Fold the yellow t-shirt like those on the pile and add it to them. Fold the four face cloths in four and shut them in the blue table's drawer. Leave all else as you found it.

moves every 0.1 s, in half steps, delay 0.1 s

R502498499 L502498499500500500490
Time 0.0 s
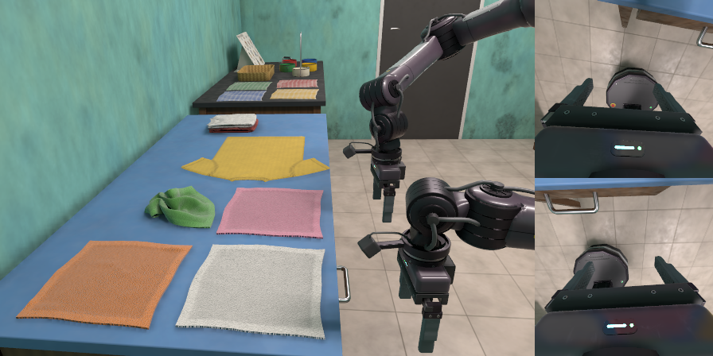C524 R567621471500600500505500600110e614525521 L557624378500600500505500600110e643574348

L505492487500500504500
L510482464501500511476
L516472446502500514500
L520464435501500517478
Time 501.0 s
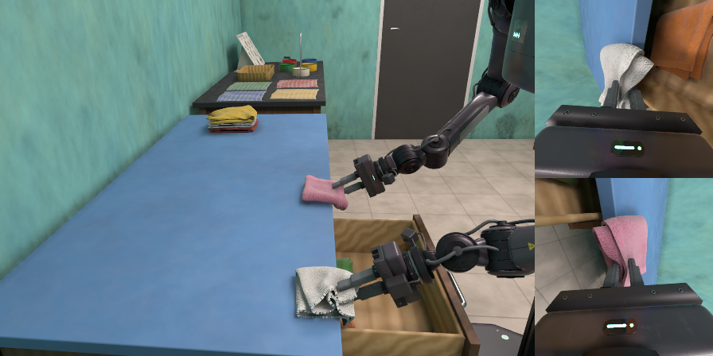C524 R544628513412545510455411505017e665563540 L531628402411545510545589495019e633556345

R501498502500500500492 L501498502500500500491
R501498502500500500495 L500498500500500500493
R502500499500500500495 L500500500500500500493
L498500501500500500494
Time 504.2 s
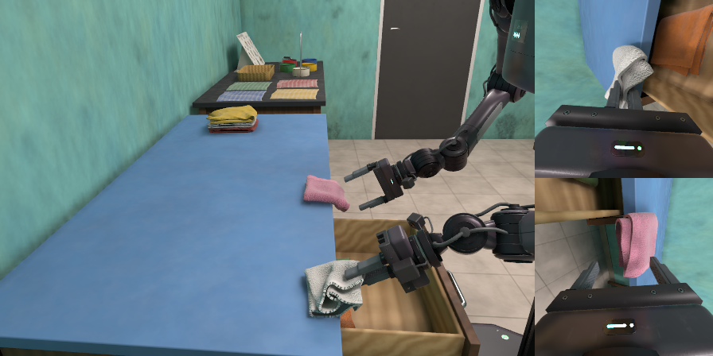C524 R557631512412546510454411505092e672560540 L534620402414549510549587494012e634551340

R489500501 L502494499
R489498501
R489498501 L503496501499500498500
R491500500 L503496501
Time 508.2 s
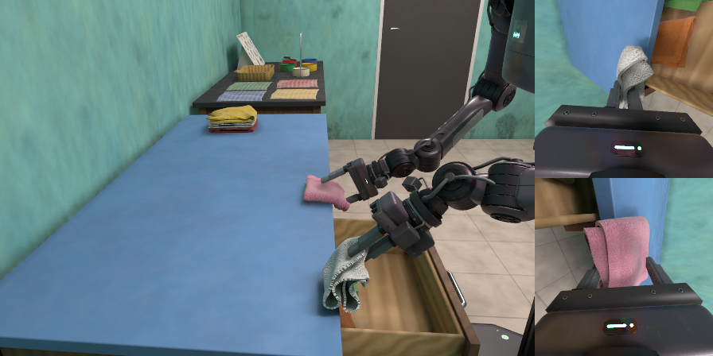C524 R540630513411545510455411506071e662565538 L536607403427568509568573492012e629541331

R509492500 L505492502499500494500
R509492500 L504492503499500494500
R512492500 L503492501499500494500
R512492500500500500480 L505492502499500494500
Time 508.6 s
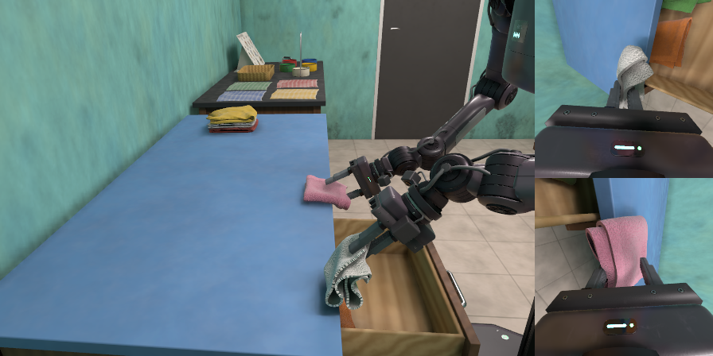C524 R542628513411545510455411506057e664564539 L536606403430571509571570492012e629540331

R509492500 L505490502501500493500
R506492499 L505490502501500493500
R506494499500500500490 L505490502498500492500
R507498501500500500485 L506490503498500492500
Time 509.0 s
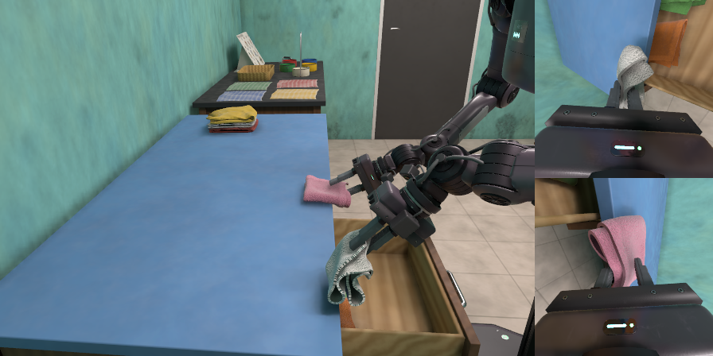C524 R544627513412545510455411505030e665563540 L537604403434574508574567492012e628540331

R505500502500500500492 L505488504500500491500
R505500502498500501490 L505490502500500491500
R504502500498500501490 L505490502500500491500
R503504501500500500492 L505490502498500492500
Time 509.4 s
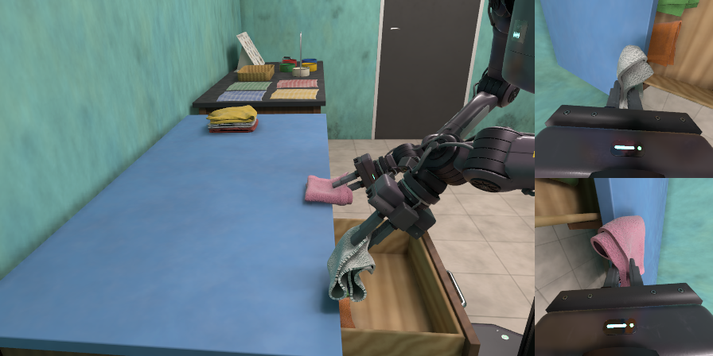C524 R545627513411545510455411506014e665563540 L538602403438578508578562491012e628542332

R502502499500500500493 L505490502498500492500
R502502499500500500493 L506490503500500491500
R503502501500500500493 L508490502500500491500
R501500502500500500494 L505490502498500492500
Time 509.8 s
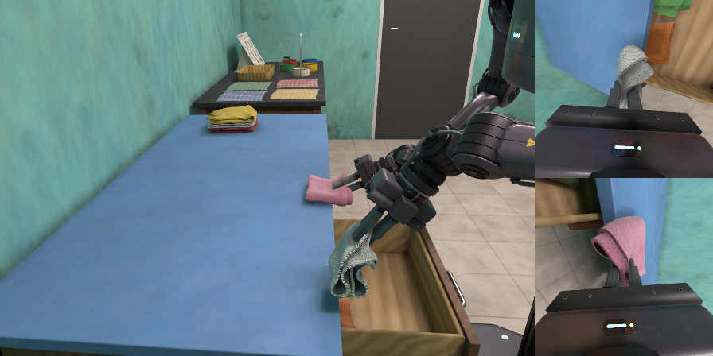C524 R545628513411545510455411506013e665563540 L538599404443582507581558491012e628546335

L503494501
L503498501
hold
hold
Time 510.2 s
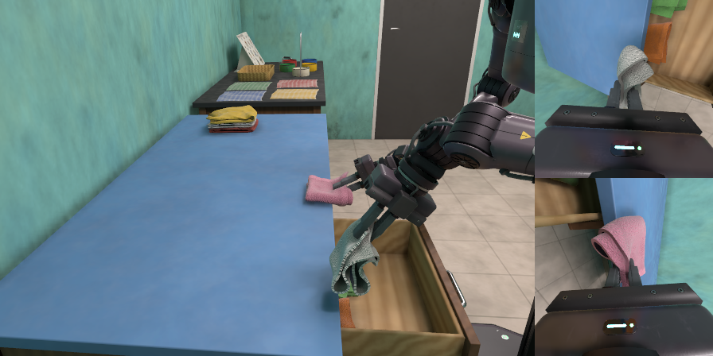C524 R545628513411545510456411506013e665563540 L539598404445583507582556490012e627548337

hold
hold
hold
hold
